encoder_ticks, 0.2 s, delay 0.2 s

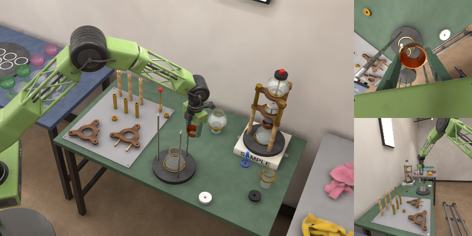R joints 3 41 85 0 54 -26, 948 -44 258, 0 0 -100, 39 -92 0, 58. Torso joints 571. Base. Camera 523 -1242 1556, 20 69 -69, 97 -25 4
2080,2517,3011,2049,2664,1756,58,571,0,0,2048

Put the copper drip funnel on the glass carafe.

2062,2480,3137,2050,2580,1774,53,571,0,0,2048
